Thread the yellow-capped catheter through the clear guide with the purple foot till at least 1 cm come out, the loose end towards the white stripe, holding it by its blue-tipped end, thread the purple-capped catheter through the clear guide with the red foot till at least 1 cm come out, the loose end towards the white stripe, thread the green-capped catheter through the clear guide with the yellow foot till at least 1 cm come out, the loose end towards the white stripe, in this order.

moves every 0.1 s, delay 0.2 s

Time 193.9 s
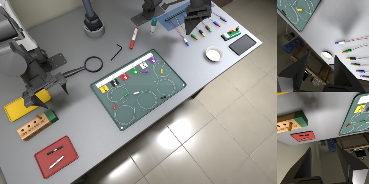C566 R439647303539583460575497567075 L563647391529584454530538587075

hold
L498496498500503499500
L495489495501508498500
L492486491502515497500
L490488487504523496496
L486494484506529495500
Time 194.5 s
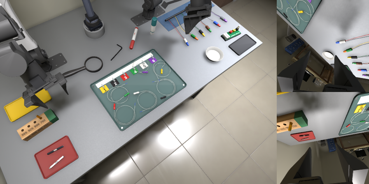C566 R439647303539583460575497567075 L561644390526584452540536584075

L482499482507534495491
L480501480507537494500
L481501480506538494492
L482501480504538494500
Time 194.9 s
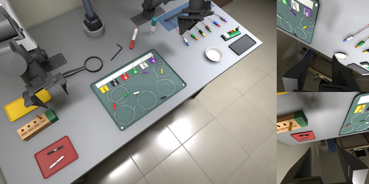C566 R439647303539583460575497567075 L555643383511587451575525561062

L482502480504538494491
L481502479503538494500
L480502479502538494492
L480507479502538495500
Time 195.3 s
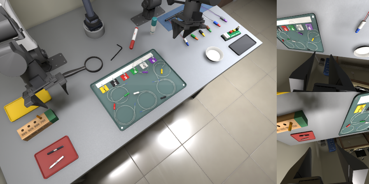C566 R439647303539583460575497567075 L547644375493589455598515515045

L481514479502539496491
L482523479502539496500
L482530480502538497494
L481529480501539498500
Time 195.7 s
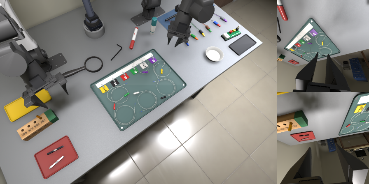C566 R439647303539583460574497567075 L540649368478591464593508463028

L480523481499539498500
L480515481497539498500
L480510480496538499500
L481507480495536500500
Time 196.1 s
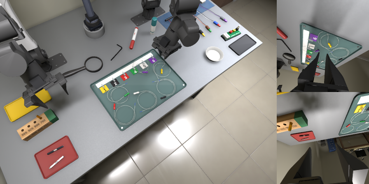C566 R439647303539583460575497567075 L532658361466592479561505421022

L483505483495532501500
L485506486495527501500
L488508488496521501500
L491508491498515501500
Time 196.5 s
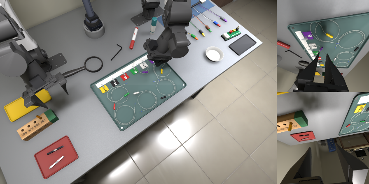C566 R439647303539583460575497567075 L525660354458590490521499402022

L494507493499511500500
L496505495499507500500
hold
hold
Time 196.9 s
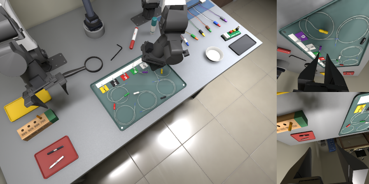C566 R439647303539583460575497567075 L522663351457590495505496400022

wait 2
L496506501501500501494
L493512503502499502500
L492516504503499502500
L493516504503499502500
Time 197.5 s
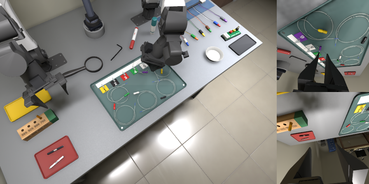C566 R439647303539583460575497567075 L522664351456590495505497400016

L494513503
L495510503502500501500
L495510501
L494511500501500501500
